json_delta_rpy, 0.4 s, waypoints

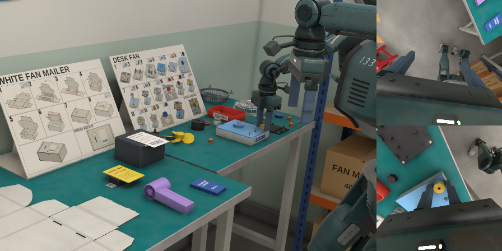R 243 -500 50, -1 -1 -100, -55 83 0, 31. L 329 256 345, 0 0 -100, 0 -100 0, 110. Base. Camera 639 1371 679, -6 -94 -33, -100 4 8

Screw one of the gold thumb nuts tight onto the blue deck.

{"right": {"position": {"x": 0.2, "y": -0.2, "z": 0.2}, "rotation": {"roll": 0.5, "pitch": 0.2, "yaw": 52.4}}, "left": {"position": {"x": 0.2, "y": 0.1, "z": -0.2}}, "base": {"forward": -0.1, "left": 0.0, "turn_left": 0.0}}
